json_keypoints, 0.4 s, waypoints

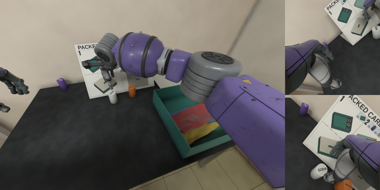R 618 170 134, 0 0 -100, 88 48 0, 56, tips 15 11 124, 24 82 126, 6 83 125, -10 40 66. L 419 398 218, 0 0 -100, -99 -15 0, 60, tips 15 -9 124, 21 -84 126, 4 -84 126, -12 -85 121. Base. Head 0 42. Camera 190 0 442, 74 0 -67, 0 -100 0
{"right": {"points": [618.1, 170.0, 253.9, 585.0, 151.4, 133.9, 651.7, 187.9, 133.9], "thumb": [15.0, 11.4, 124.1], "index": [23.6, 82.3, 125.6], "middle": [5.8, 82.6, 125.3], "ring": [-10.2, 40.2, 66.0]}, "left": {"points": [418.3, 397.4, 338.3, 378.9, 391.6, 218.1, 458.3, 403.8, 218.4], "thumb": [15.2, -9.0, 124.3], "index": [20.9, -84.5, 125.6], "middle": [4.4, -84.1, 125.7], "ring": [-12.3, -84.6, 121.4]}, "base": [0.0, 0.0, 0.000], "head": [0.001, 0.739]}

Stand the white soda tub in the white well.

{"right": {"points": [619.4, 170.6, 185.0, 586.4, 152.1, 64.9, 652.8, 188.5, 65.0], "thumb": [15.1, 11.1, 124.2], "index": [23.6, 82.1, 125.6], "middle": [5.8, 82.7, 125.3], "ring": [-10.3, 40.3, 66.7]}, "left": {"points": [418.9, 397.9, 337.8, 379.4, 392.1, 217.7, 458.7, 404.3, 217.8], "thumb": [15.3, -8.3, 124.0], "index": [21.3, -83.7, 125.7], "middle": [3.7, -84.8, 125.0]}, "head": [0.001, 0.737]}
